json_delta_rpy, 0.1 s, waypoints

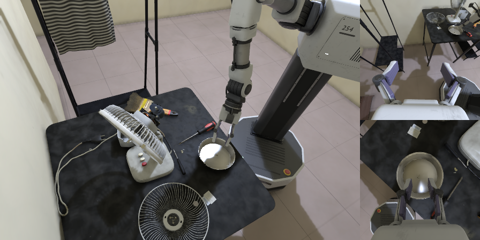R 533 -376 840, 50 0 -87, 0 -100 0, 38. L 544 274 1061, 51 -69 -51, -81 -58 -2, 96. Camera 1068 -445 1533, -63 -12 -77, -30 95 10

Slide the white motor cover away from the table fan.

{"right": {"position": {"x": -1.1, "y": 0.0, "z": 4.0}, "rotation": {"roll": 0.0, "pitch": -0.2, "yaw": -0.1}}, "left": {"position": {"x": 1.0, "y": -0.1, "z": -0.6}, "rotation": {"roll": 0.1, "pitch": 0.0, "yaw": 0.0}}}
